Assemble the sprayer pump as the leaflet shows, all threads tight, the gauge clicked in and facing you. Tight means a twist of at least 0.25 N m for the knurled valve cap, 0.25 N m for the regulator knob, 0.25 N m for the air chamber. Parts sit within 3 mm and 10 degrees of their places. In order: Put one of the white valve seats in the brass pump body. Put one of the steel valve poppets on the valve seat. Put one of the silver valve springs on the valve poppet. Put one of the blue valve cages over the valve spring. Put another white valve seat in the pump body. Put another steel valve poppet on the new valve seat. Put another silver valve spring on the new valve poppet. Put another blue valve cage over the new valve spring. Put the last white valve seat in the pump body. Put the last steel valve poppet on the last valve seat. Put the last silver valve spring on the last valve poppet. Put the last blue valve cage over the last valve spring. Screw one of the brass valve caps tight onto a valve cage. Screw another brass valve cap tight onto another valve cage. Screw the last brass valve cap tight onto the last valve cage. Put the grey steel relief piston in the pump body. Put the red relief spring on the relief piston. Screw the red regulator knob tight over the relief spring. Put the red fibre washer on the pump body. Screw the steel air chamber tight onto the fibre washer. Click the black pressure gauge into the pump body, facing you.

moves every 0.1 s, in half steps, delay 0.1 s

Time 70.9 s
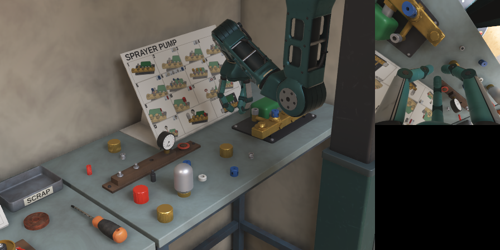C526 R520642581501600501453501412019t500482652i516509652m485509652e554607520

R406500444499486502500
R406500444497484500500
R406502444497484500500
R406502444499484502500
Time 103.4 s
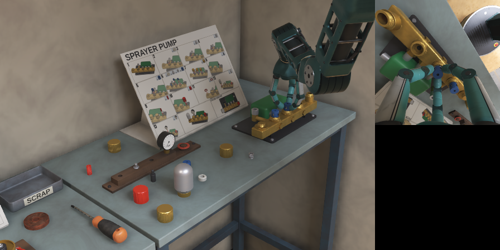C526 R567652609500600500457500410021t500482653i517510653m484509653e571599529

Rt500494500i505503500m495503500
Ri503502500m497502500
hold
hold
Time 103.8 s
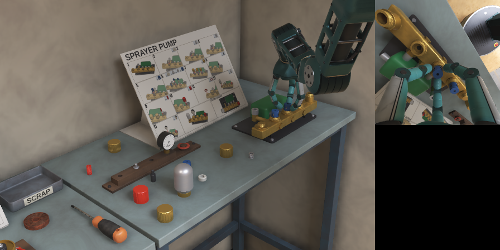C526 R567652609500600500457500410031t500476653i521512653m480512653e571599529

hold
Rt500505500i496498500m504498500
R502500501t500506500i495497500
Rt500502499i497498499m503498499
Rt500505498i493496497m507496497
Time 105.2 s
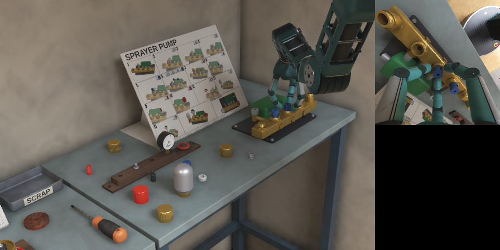C526 R567652609500600500457500410031t500476653i521512653m479512653e571599529

R490466487500502500500
R476476473500504500500
R454484452500506500500
R436490433500506500500
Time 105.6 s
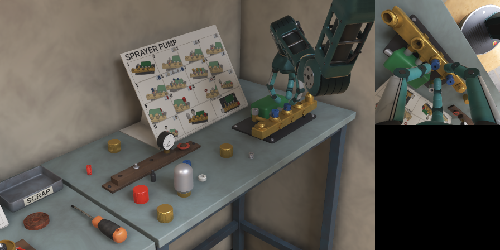C526 R563646605500600501455501410031t500476653i521512653m479512653e570600525

R426496422500506500500
R426500420497508500500
R425502418497506500500
R423502420
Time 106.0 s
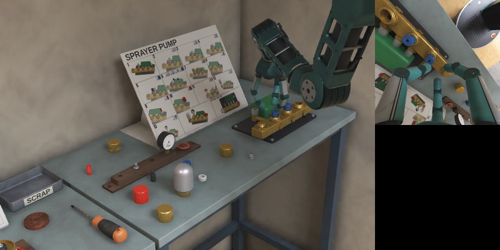C526 R547645588500600501451501413031t500476653i521512653m479512653e566603514

R425500418499502502500
R426500420
R423504420
R423506420
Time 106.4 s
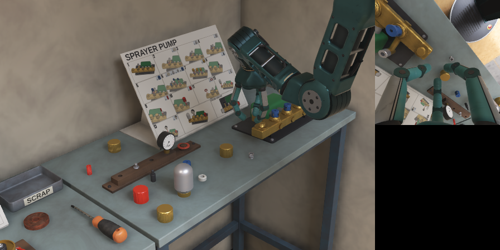C526 R531645571500600501450501414031t500476653i521512653m479512653e564604507

R425510418
R425518421497498500500
R426526422
R428532424497498500500
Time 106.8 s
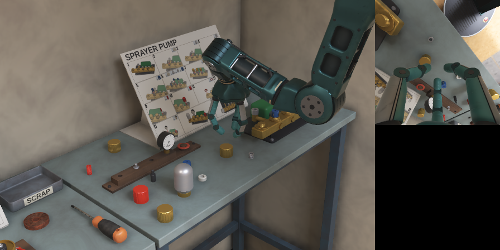C526 R514648553500600501450501413031t500476653i521512653m479512653e559604503

R430536428499498502500
R438538434499496502500
R454534452
R475528474
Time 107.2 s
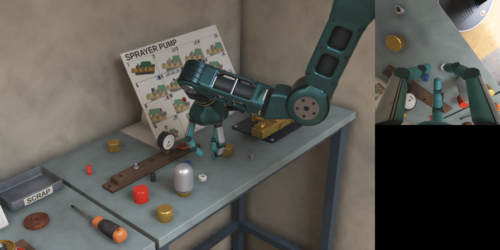C526 R500656538500600501452501412031t500476653i521512653m479512653e553603501

R489516488
hold
R502500501500500500500
R502500501
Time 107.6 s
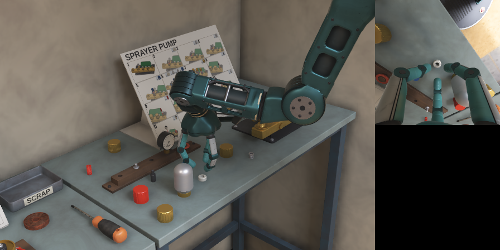C526 R497659536500600500452500412031t500476653i521512653m479512653e552602501

R500504500
R500516500
R500530500
R502538501
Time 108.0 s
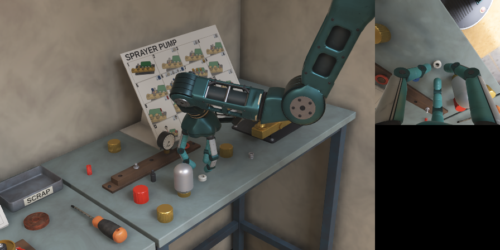C526 R498661536500600500452500412031t500476653i521512653m479512653e552602501

R502538501t500504500i497498500m503498500
R500528500t500506500i495497500m505497500
R498516499
Rt500506500i495497500m505497500
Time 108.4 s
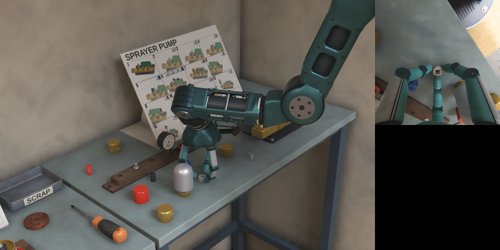C526 R498668536500600500452500412024t500480653i518510653m482510653e552602501

R500502500t500506500i495497500m505497500
Rt500504500i495497500m505497500
Rt500503498i495497498m505497498
Rt500505497i494496496m507496496
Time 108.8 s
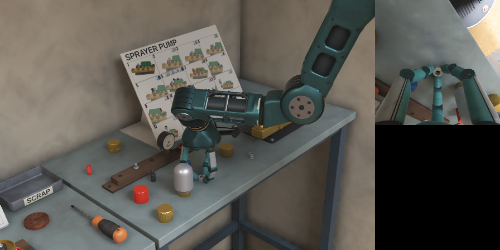C526 R497668536500600500452500412018t500483654i515509654m485509654e552602501

hold
Rm506497496
hold
hold
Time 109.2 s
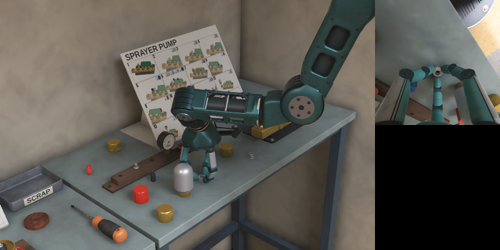C526 R497669536500600500452500412018t500483653i515509652m485509652e552602501

R502488501
R503474505
R512464520
R523460539
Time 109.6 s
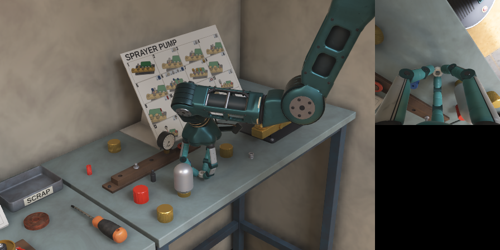C526 R499664538500600500452500412018t500483653i515509652m485509652e553603501

R535462559
R542468575500502500500
R549474583
R552476586
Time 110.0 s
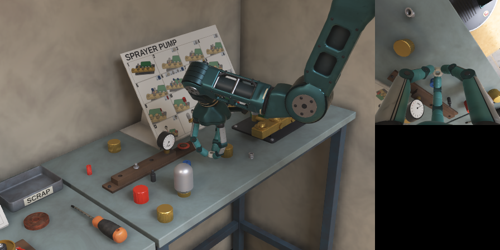C526 R507657553500600500452500413018t500483653i515509652m485509652e556603505

R554478585
R559480583501502498500
R561480580
R562478579
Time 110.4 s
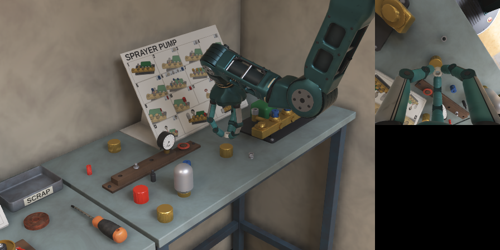C526 R520652571500600499451499413018t500483653i515509652m485509652e559603511

R564478580
R565480578
R566482577503502500500
R568480575
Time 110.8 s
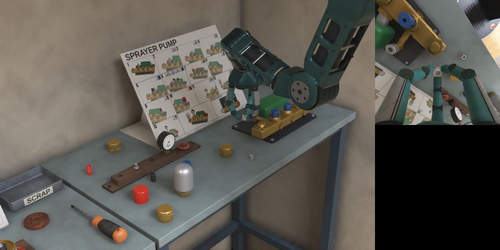C526 R535648588500600500450500413018t500483653i515509652m485509652e561601519

R571480571500502500500
R575480566
R581482563
R583482560
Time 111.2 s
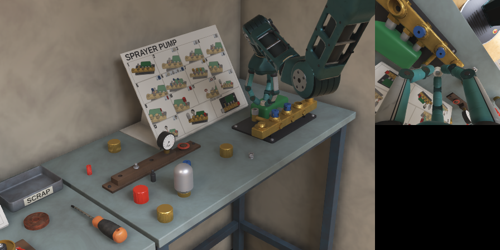C526 R551643603500600499450499414018t500483653i515509652m485509652e565598528

R584482558501502498500
R584484555
R582488551m505498498
R573492546
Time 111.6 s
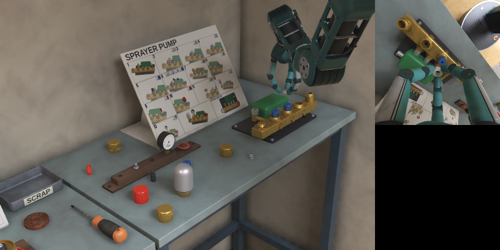C526 R570640615500600499449499414018t500483653i515509652m485509652e571594536

R552502534
R532510521
R514508509
hold
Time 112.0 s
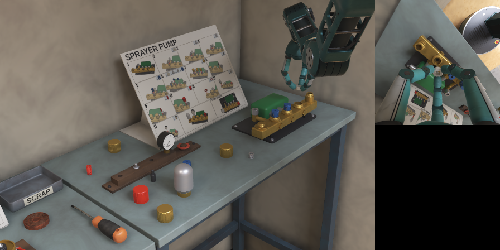C526 R578641621500600499449499414018t500483653i515509652m485509652e574592540

hold
hold
hold
R500512500504500498500
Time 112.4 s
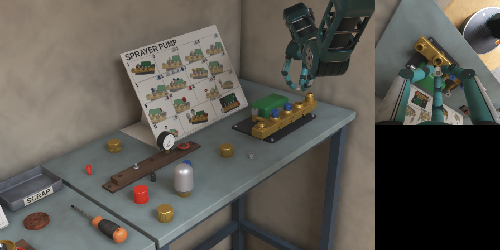C526 R578641621500600500449500414018t500483653i515509652m485509652e574592540

R500526500507500498500
R501538498508500496500
R501546498509500495500
R500540497507500495500
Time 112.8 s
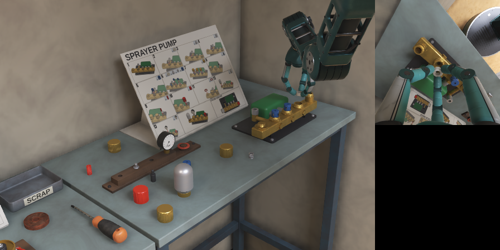C526 R578649621503600506449506414018t500483653i515509652m485509652e574595537

R500526497505500497500
R500514500
R500508500
R500504500
